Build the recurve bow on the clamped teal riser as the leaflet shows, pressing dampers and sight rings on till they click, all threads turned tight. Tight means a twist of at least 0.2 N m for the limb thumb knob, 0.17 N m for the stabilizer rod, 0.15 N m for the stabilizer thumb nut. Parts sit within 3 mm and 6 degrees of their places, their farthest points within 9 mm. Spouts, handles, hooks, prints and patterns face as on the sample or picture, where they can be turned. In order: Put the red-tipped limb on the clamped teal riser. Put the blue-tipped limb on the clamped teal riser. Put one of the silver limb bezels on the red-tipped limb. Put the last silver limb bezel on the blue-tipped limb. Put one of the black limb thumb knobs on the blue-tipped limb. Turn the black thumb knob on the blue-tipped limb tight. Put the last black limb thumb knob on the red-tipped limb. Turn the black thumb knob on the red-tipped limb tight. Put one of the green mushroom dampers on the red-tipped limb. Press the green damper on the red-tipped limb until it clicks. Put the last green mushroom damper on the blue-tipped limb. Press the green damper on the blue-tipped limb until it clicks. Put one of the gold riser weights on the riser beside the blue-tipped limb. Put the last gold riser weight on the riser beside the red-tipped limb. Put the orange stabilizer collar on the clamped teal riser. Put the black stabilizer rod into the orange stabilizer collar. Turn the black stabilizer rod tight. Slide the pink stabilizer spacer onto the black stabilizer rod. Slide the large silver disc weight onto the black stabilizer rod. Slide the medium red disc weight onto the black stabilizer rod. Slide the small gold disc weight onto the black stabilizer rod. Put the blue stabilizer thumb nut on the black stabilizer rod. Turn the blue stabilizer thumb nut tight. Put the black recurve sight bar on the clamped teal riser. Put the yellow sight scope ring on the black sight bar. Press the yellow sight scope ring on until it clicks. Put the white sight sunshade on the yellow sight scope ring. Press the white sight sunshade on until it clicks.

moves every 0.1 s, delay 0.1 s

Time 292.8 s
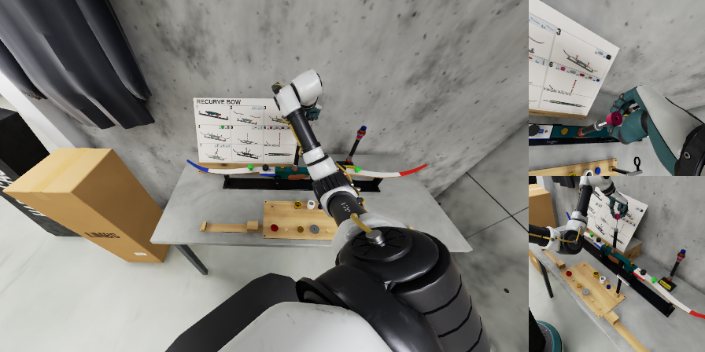C547 R538598410501600502542498591021t515529624i524564626m506565625r490543556l478541551e547599327 E466547

R499504499
R499504498
R500502498
hold
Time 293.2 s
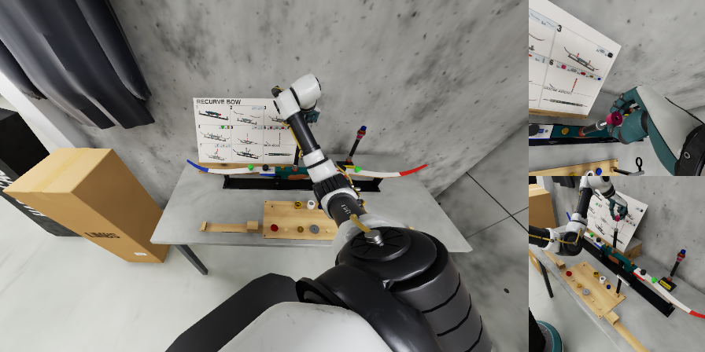C547 R537601411501600502542498591021t515529624i524564626m506565625r490543556l478541551e548600326 E466547

hold
hold
hold
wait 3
R499501498t502523493i498488496m500490496
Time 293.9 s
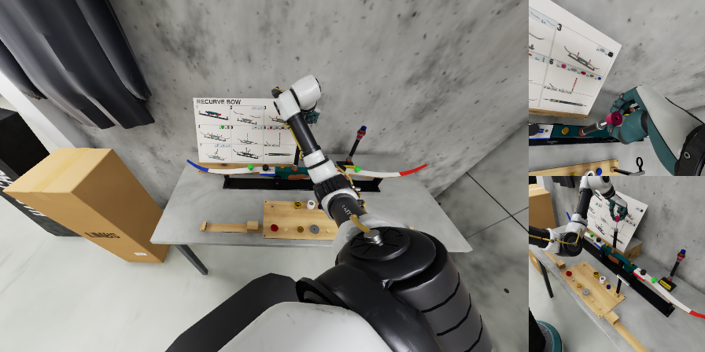C547 R537601411501600502542498591021t515529624i524564626m506565625r490543556l478541551e548601326 E466547

R499505498t502527490i498486495m499488495
R500511498t502528490i497484495m499486495
R500516498t503526490i497485495
R500519498
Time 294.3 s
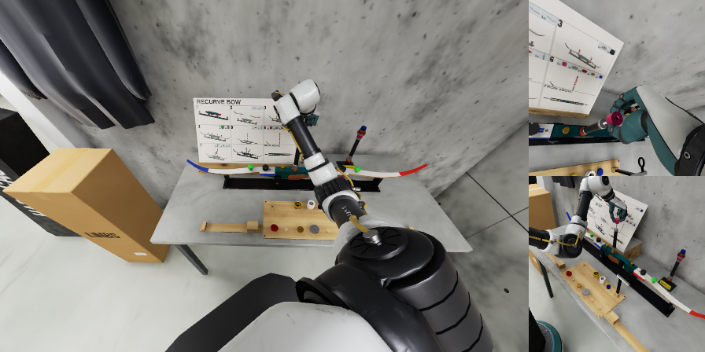C547 R538605411501600502542498591020t514529624i524563626m506565626r490543556l478541551e549602325 E466547

R499518498t504524491i498487495m500488495
R499514498t503522493i498487496
R500509499t502516495i499491497m500492497
R500504499t500506499i500497499m500497499
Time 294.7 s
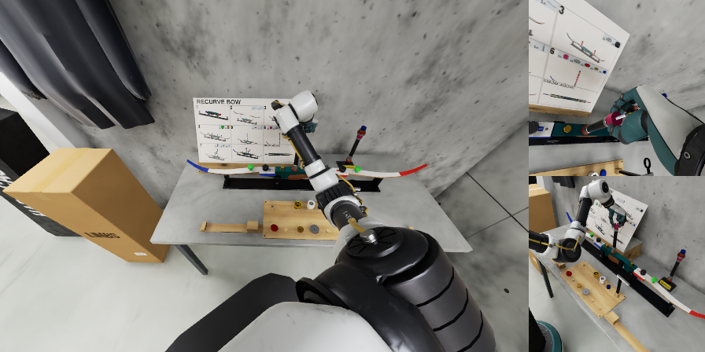C547 R537613410501600502542498591020t514529624i524563626m506565626r490543556l478541551e550605321 E466547

Rt500499500i500501500m500501500
R499498498t500497500i499503500m500503500
Rt500496500i499505500m500505500
Rt501495500i500507500m500505500r500498504l500500503
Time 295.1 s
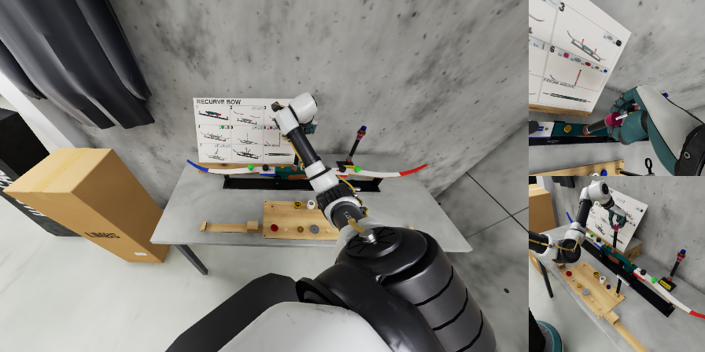C547 R537613411501600502542498591026t514526624i523566626m506568626r490543556l478541551e551606321 E466547

Rt501497500i500504500m500503500l500499503
Rt501499500r500498507l501498506
R500497499l500499503
R500492499m500499500r500500504l500500503
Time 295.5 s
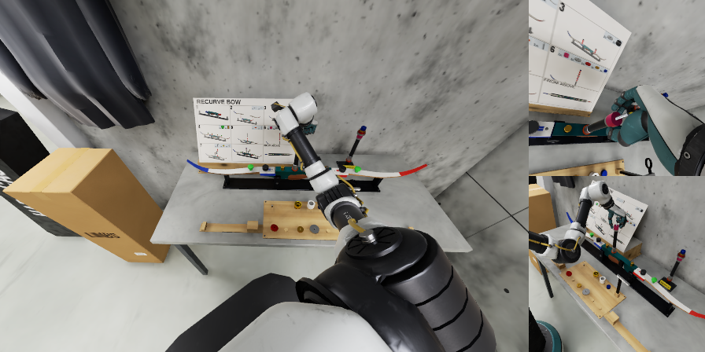C547 R537613411501600502542498591034t515523624i523571626m506571626r490540562l478540556e551606321 E466547

R500485498r500500502l500500502
R499473498r500500502
R501466495t500495500i500505500m500506500r500500502
R510478482500502500500t500491500i500509500m500510500l501500501
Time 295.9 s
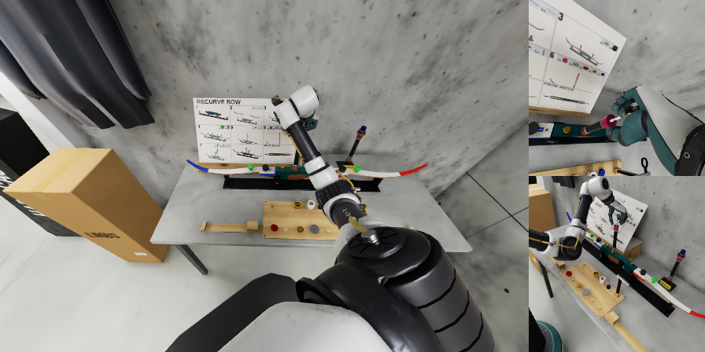C547 R538604410500600502542498591035t515522624i523572626m506572626r490540565l478540558e550602324 E466547

R519497467500503499500
R521516459500503499500
R518528459499503499500l500499501
R512537460499503499500
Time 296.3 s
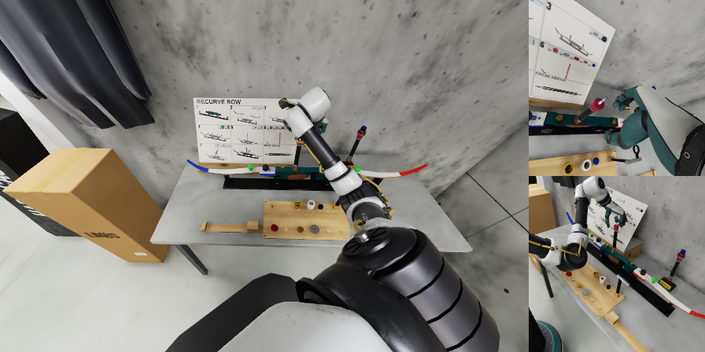C547 R544607398502600502545497589051t515514624i523579626m506580626r490540566l479540559e566602318 E466547

R506540461499503499500m500500499
R502541461499503500500
R500542462499503500500
R501542462499503500500
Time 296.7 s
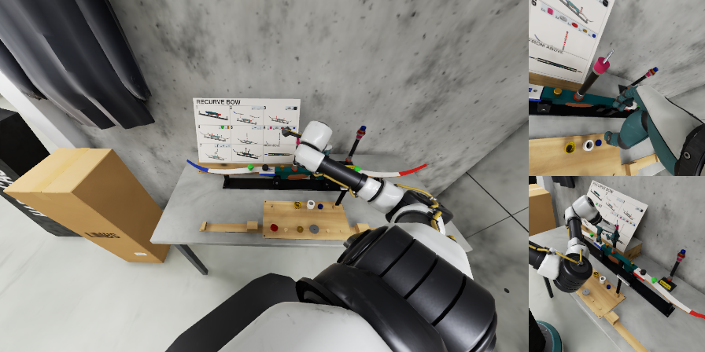C547 R547624382503600502549497587051t515514624i523580626m506580625r490540566l479539560e589593305 E466547

R502542461499503501500
R503540460499503501500
R504539460499504501500
R506539459499504501500
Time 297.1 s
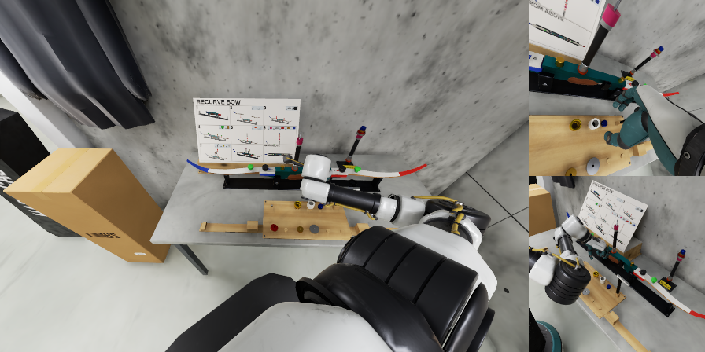C547 R549641366502600501553498585051t515514624i523580626m506580625r490540566l479539560e598588296 E466547

R507539458500503501500
R508538459500503501500
R508539461500504501500
R506538469
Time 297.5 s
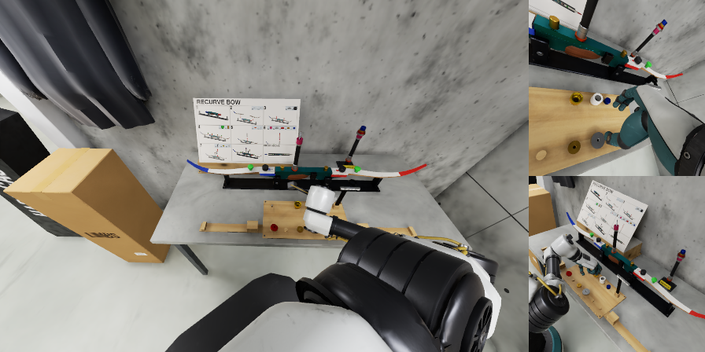C547 R552657350500600501557499582051t515514624i523580626m506580625r490540566l479539560e598601277 E466547

R504536479500502500500
R501528489
R499518496
R499508500
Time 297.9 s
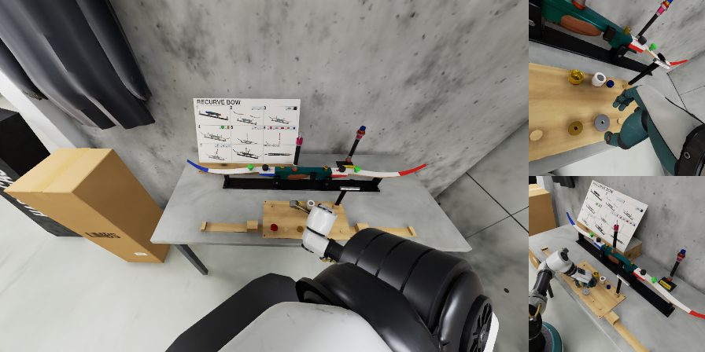C547 R554672342500600501559499581051t515514624i523580626m506580625r490540566l479539560e589613258 E466547

hold
hold
hold
R498499500
hold
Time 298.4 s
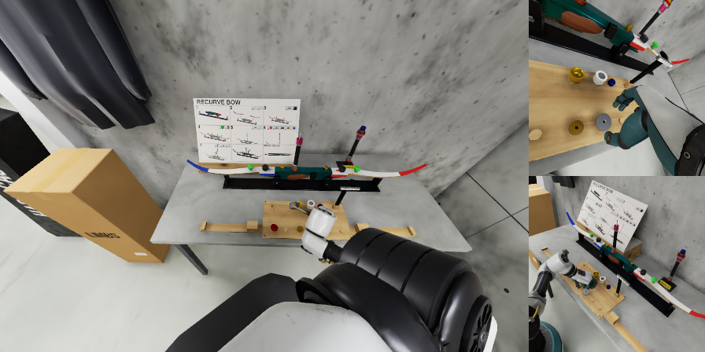C547 R555673342500600501559499581051t515514624i523580626m506580625r490540566l479539560e589613258 E466547

R498501501
R498503501
R498508501
R498515501499500500500
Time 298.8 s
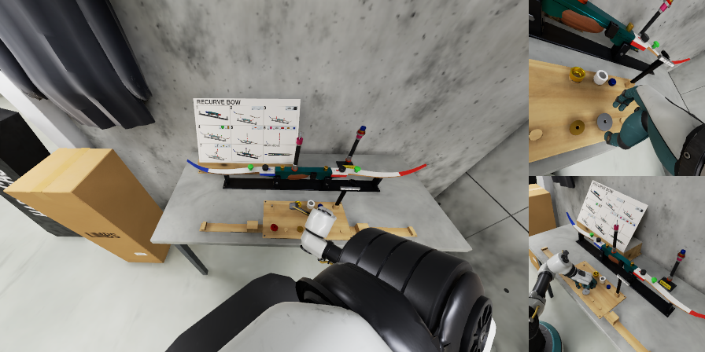C547 R554674342500600501559499581051t515514624i523580626m506580625r490540566l479539560e588614257 E466547

R498518501
R499518500
R499514500
R499511500
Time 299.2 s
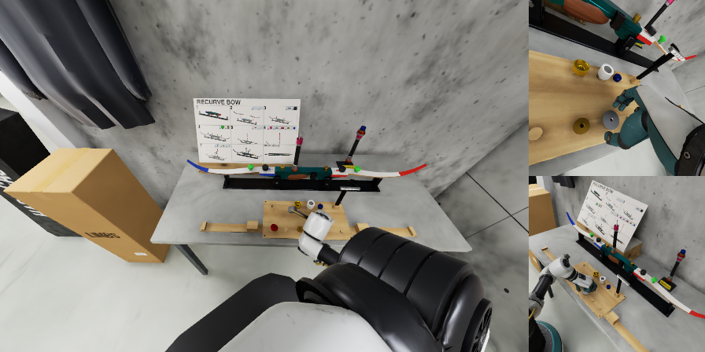C547 R554681342500600500559500581051t515514624i523580626m506580625r490540566l479539560e583618255 E466547

R498507500
hold
hold
hold
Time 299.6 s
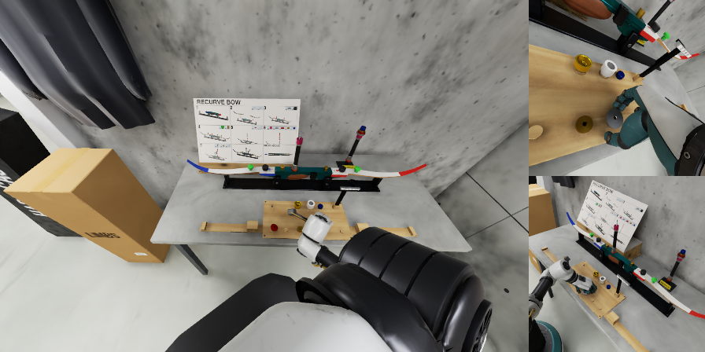C547 R554684342500600500559500581051t515514624i523580626m506580625r490540566l479539560e581620254 E466547

Rt500510500i500490500m500490500
Rt500504500i500498500m500499500l500500499
Rt500502500i500497500m500498500
Rt500504500i500495500m500495500
Rt500504500m500495500l501500500
